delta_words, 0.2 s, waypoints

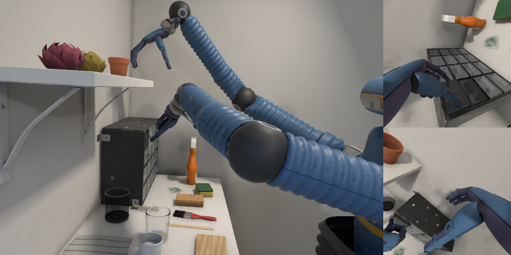R -163 -78 1128, 0 100 0, -100 0 2, 116, tips 15 -27 139, 23 111 142, 6 111 142, -11 111 137. L -131 198 1065, -64 77 1, -2 0 -100, 36, tips 14 -4 144, 15 -74 142, 6 -35 75, -9 -32 65. Camera 1315, 1 14 99, 100 -6 0

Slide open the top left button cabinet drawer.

R right 0 tipaway 0 L right 33 near 2 tipaway 0 close 15t501487502i501517496m500500496r500499497
